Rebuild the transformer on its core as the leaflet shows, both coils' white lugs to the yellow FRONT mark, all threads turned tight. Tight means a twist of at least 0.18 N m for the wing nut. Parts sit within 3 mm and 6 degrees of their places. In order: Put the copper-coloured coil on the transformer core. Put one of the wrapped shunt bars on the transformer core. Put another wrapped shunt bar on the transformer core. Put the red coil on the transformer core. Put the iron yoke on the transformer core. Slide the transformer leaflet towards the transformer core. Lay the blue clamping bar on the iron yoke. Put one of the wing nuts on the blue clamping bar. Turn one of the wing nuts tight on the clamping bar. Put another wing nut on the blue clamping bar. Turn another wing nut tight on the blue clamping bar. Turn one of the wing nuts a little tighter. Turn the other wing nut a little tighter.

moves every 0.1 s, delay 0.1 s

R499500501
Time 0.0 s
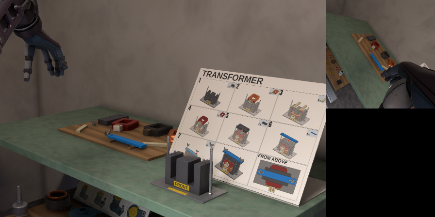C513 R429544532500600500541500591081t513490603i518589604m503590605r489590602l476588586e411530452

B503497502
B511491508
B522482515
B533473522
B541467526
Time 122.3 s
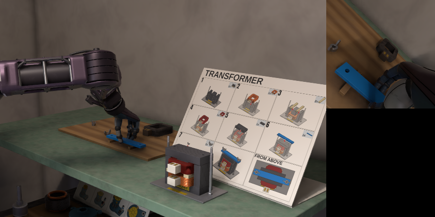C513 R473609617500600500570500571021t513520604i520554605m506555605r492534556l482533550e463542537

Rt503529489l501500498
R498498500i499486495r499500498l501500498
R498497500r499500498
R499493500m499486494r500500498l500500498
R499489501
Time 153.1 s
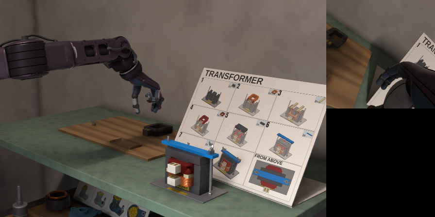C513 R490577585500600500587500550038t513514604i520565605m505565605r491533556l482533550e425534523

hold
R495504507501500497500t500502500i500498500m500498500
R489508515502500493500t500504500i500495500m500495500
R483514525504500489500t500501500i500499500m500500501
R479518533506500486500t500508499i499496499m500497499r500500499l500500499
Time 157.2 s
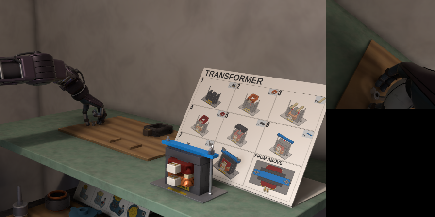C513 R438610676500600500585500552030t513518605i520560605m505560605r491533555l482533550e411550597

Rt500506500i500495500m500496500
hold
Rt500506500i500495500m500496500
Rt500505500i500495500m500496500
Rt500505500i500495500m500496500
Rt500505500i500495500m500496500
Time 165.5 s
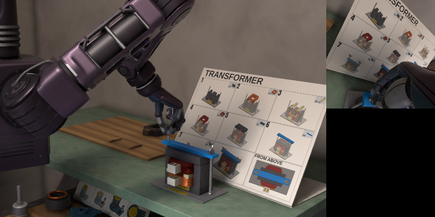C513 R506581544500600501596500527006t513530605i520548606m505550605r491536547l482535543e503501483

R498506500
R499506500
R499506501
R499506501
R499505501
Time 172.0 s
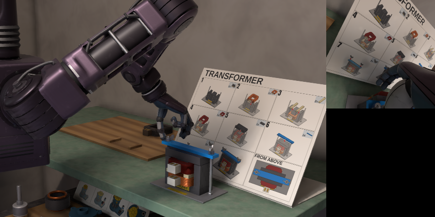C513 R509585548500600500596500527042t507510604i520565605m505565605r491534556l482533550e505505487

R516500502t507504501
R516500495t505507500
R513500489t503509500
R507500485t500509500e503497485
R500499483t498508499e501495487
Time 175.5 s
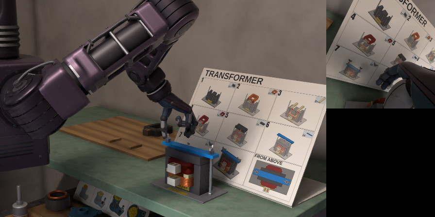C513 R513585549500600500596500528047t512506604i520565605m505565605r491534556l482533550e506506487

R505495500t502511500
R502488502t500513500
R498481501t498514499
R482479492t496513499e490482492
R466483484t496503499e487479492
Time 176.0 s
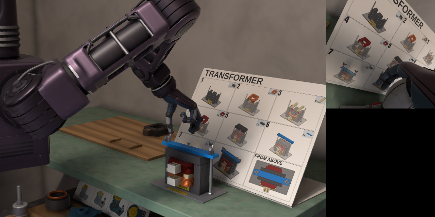C513 R515581549500600500596500527038t517515605i520565605m505565605r491534556l482533550e506505484

R470490486t498497500
R485496493t499495501
hold
hold
hold
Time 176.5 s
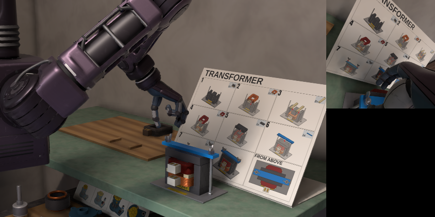C513 R506577544501600501596499527038t513515605i520565605m505565605r491534556l482533550e502499482

R499499501500496500500t500512500i500488500m500489501
R498500501500492500500
R498501500500487500500t500506500i500494500m500489500
R499501500500484500500t500501499i500499499m500499499
R499501500500481500500t500506498i500496499m500497498r500500499
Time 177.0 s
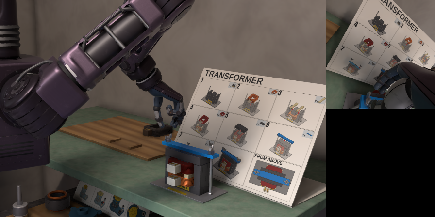C513 R505577544500600500593499536018t513524605i520554605m505554606r491534556l482533550e504500480

R499501500500480500500t500503500i500497500m500499500
R498501500500479500500t500506498i500498499m500496499e507505483
R498501500500479500500t501513495i499494498m500492497r500500498l501500498
R498501501500479500500t500502500i500499500m500499500r501500500l501500500
R499501500499479500500t501504499i500497500m500499500r500501499l500500499
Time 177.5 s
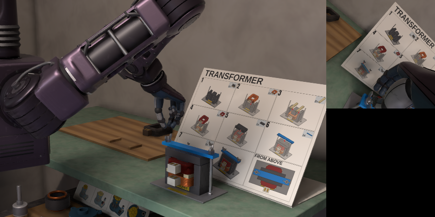C513 R505577544500600501576500565005t513532602i520550604m505549603r491533555l482533549e508502471

R499500500499479500500t501506498i499496499m500498499r500500497l500500498
R499500500500479500500t499493502i500503501m500503501r500500501l500500501
R499500500500480501500m500504502
R499500500500480501500r500500502e503504488
R499500500500479500500t500496501r500500501
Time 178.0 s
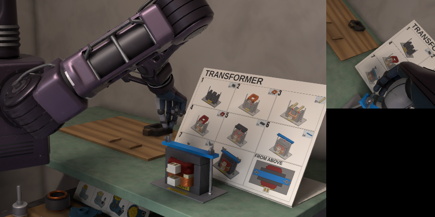C513 R505578544500600500548500588008t513530603i519551605m505551604r492534555l482533549e511506464

R498499500501478500500
R499500500500479500500
R499500500500479500500
R499500500500479500500
R499500500500479500500
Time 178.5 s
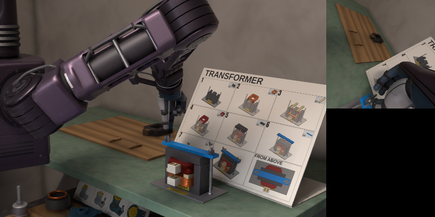C513 R505578544499600500515500599013t512526604i520552605m505552605r492534555l482533550e513509460

R499499500500479500500
R499500500500478500500
R499500500500478500500
R499500500501479499500
R499500500500479499500
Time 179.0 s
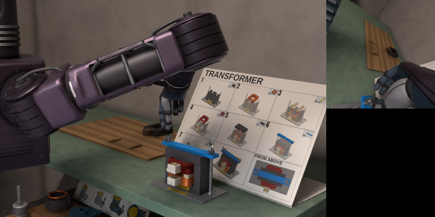C513 R505578544499600500479500598013t512526604i520552605m505552605r492534555l482533550e518519457

R499500499500479500500
R499501500500481500500e504513505
R500503500500485500500
R499509500500491500500
R499515500500496500500
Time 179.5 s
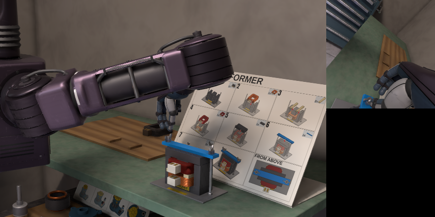C513 R505578543500600500449500586013t512526604i520552605m505552605r492534555l482533550e520527459

R499516500
R499512501
R498506501
hold
hold
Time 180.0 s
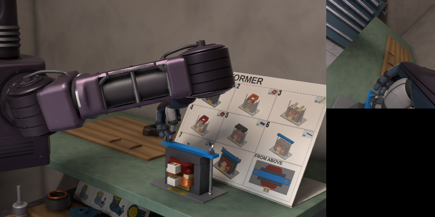C513 R505584543499600500446500584013t512526604i520552605m505552605r492534555l482533550e521531460

hold
R499500501500514500500
R499500501500529500500e493475492
R498499501500538499500
R498498501500538500500e486460502
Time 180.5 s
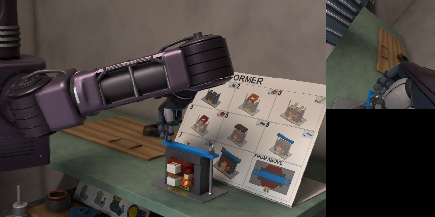C513 R505584543499600500468500595013t512526604i520552605m505552605r492534555l482533550e520527458

R498499502500538500500e488469506
R498499502500539500500
R499499502500540500500m500498499
R500499502500540500500t504502500m500497499
R500499502501539500500
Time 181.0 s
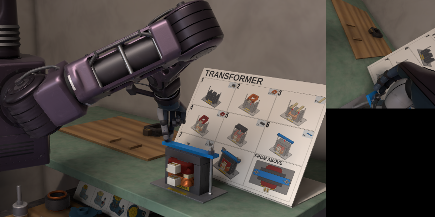C513 R505584544500600499531501595016t510525604i520552605m506555606r492534555l482533550e515514462

R500499502501539500500t505503500m499496499e495494526
R500499502500537500500t506503500m499495498
R500499502500534500500t506504500
R500500501500532500500t507505499m498495498e488488529
R499500501500530500500m498494498
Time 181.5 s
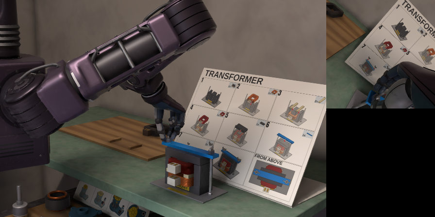C513 R505584545499600500580500560017t509524605i520552605m506554606r492534555l482533550e513511473

R499499500499529500500t509506499e480482530
R499499500499527500500t509506499m499493497e477480529
R500499500499522499500t510506499
R499499500500516499500t511507499m499492497
R499499500500494500500t512507498
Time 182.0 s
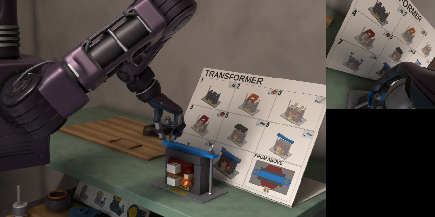C513 R506584545500600500598500522017t509524605i520552605m506555606r492534555l482533550e505504486

Rt513508498m498491496
hold
Rt512509498
Rm499491496
R498499500500497500500m499491496
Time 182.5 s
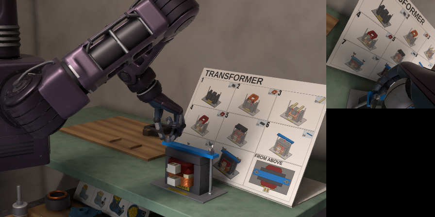C513 R506584545499600500595501530016t511524605i520552605m505554606r492534555l482533550e505504484

R497499499500490500500t512510497
R497499499500484500500t513510497m499490496
R497498500500481499500t512510497
R497492500501484499500m499490495
R498483501501491500500t509509497m499490495
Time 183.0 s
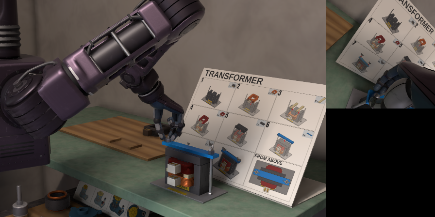C513 R505584544500600500586500551014t515527604i520552605m505553606r492534555l482533550e508505480

R502476497500495500500
R511475487500493500500t505508497
R518482479500487500500t494496501m501503502
R520491478500483500500t491493503m501507504
R518498481499481500500t492493502m501507503e505509460
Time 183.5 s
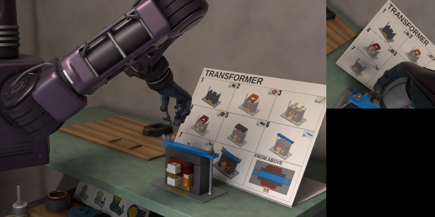C513 R510575539500600501576500565005t519532603i520552605m505546603r492534555l482533550e509503466

R514500485500480500500e504512465
R512499487500479500500m500502501e507520465
R511500488500479500500e508523468
R511500489500479500500
R510500490500479499500
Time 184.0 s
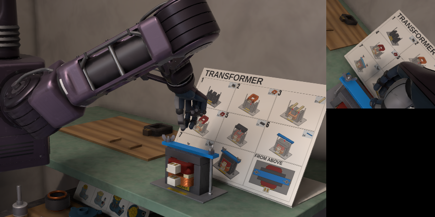C513 R517575532499600500550500587013t513527604i520552605m505552605r492534555l482533550e512511448

R508500491500480499500
R507500491500480500500
R508500492500479500500
R507500492500478500500
R507500492499479499500
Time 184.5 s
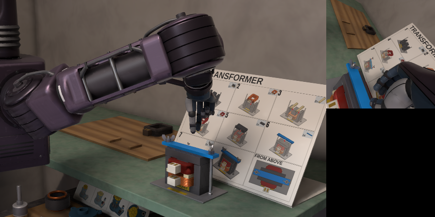C513 R522575527499600501517499599013t513527604i520552605m505552605r492534555l482533550e513518439

R506499493500479499500
R506500493500479500500
R506500493500479500500
R506500493499479500500
R506500494500479499500
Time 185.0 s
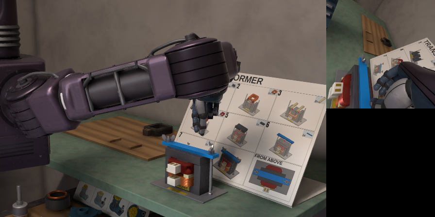C513 R525575523499600501482499598013t513527604i520552605m505552605r492534555l482533550e516527437

R505500494500479500500e504507506
R505500494500479500500
R504500495500479500500
R505500495500479499500
R504500495500481499500e504502511
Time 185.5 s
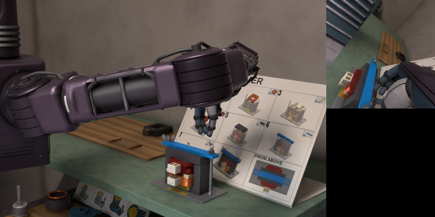C513 R528575520499600501449499586013t513527604i520552605m505552605r492534555l482533550e518531440

R503501496499484500500e502499509
R502503497499488500500e502500508
R501507498500492500500
R500508499
R499505500
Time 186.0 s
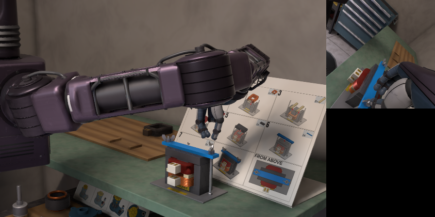C513 R530577518499600501431499573013t513527604i520552605m505552605r492534555l482533550e519532444

hold
hold
hold
R500505501499499499500
R501511502
R501514502
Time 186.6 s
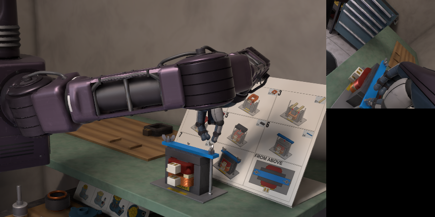C513 R530578518500600500431500572013t513527604i520552605m505552605r492534555l482533550e520533445

R500512501
R499509500
R499507500
hold
hold
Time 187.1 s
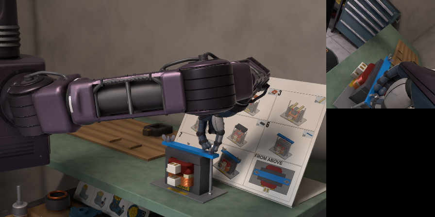C513 R531584519500600500431500572013t513527604i520552605m505552605r492534555l482533550e520536445

hold
R498499501500515499500e496495488
R498499501500529499500
R498499501500537500500
R498499501501539500500e490489477
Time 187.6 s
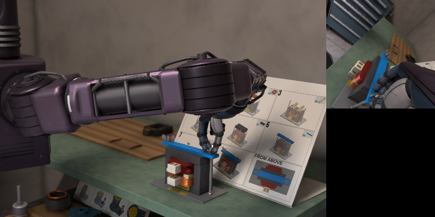C513 R531584519501600499445501583013t513527604i520552605m505552606r492534555l482533550e519534442

R499499502501539500500
R499499502501539500500m500498499e489479486
R499499502500538500500e491480492
R499499502500539500500t502502500m500497498e495491494
R500500502500540500500m499496498
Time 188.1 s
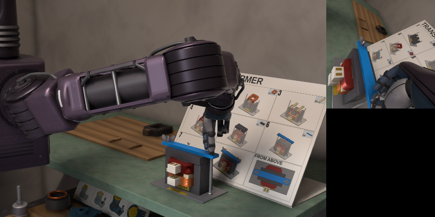C513 R530584519500600499506501600016t511525604i520552605m506554606r492534555l482533550e514527434

R500500502501539500500t504503500
R500499501500537499500m499495498
R501499501500534499500t505504500
R501499501501531499500t506504500m499494498
R501499501501529500500
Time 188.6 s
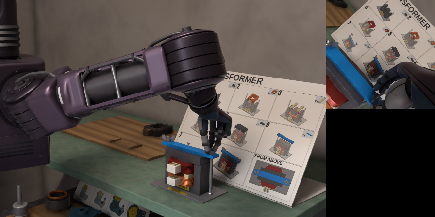C513 R530584520500600499563500578016t510525605i520552605m506555606r492534555l482533550e515524436

R501499501501523500500t507505500m498493498
R500499501500516500500t508506499
R500500500500511500500m498493497
R500500500500510500500t509507498m499492497
R500500500500510500500t510508498
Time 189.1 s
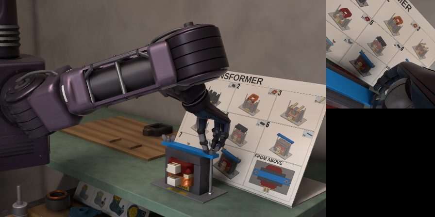C513 R531584520500600500585500552017t509524605i520552605m505554606r492534555l482533550e516522442

R500500500499510499500
R499499500499510500500t511509498e500493510
R499500500500497500500m499492496
Rt511510498m499491496
R499499500t512510498
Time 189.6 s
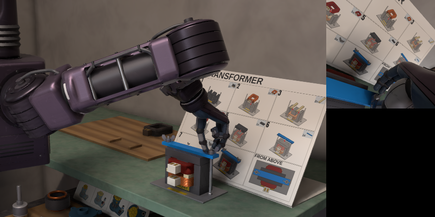C513 R531584520500600500590500543016t510524605i520552605m506553606r492534555l482533550e516521445

Rt511510497
R499499501500501500500t510510497m498491496
R499499501500497500500t511499498i500511500m498502497
R498499501500490500500t512485499i500523500m497515498
R498498501500484500500t512480499i500521500m497518498
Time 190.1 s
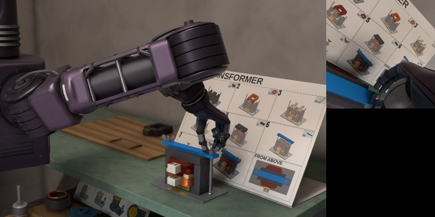C513 R531584520500600500587500550022t513523604i520558605m505555604r492534555l482533550e516521444

R498497501500481500500t509481499m498520499
R499496501500483500500t495490500m501511501
R499493500t491496501m503504502
R498489500t491500501
R498484501500499500500t495501500
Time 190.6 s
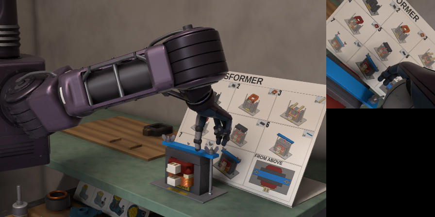C513 R531582520500600500573500569061t516502604i520575605m505576605r492534555l482533550e515523438

R497478500501500499500
R493470496502500497500
R486465491504500494500t499500500
R477466486506500490500
R474471484508500488500e484496473
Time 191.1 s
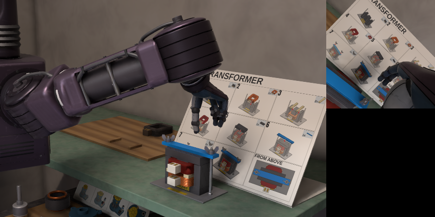C513 R527569518505600504572493569060t513503604i520575605m505576605r492534555l482533550e512519434

R476478485507500489500
R481484489505500492500
R486489493504500494500
R491493496
R495497498501500498500
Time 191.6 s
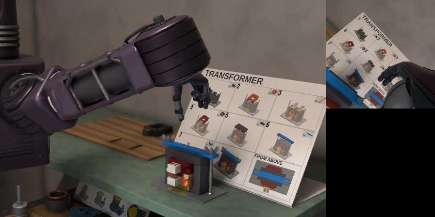C513 R518560512521597514570475567060t513503604i520575605m505576605r492534555l482533550e506519424

hold
hold
R500500501
hold
hold
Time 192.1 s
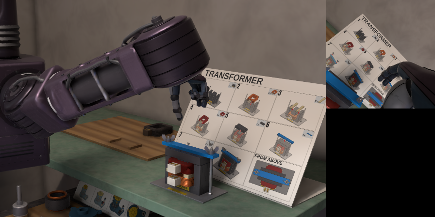C513 R518560512522597515570474567060t513503604i520575605m505576605r492534555l482533550e506519423

hold
hold
hold
hold
hold
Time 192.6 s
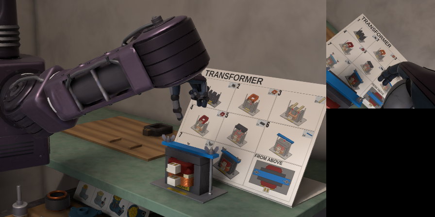C513 R518560512522597515570474567060t513503604i520575605m505576605r492534555l482533550e506519423

done
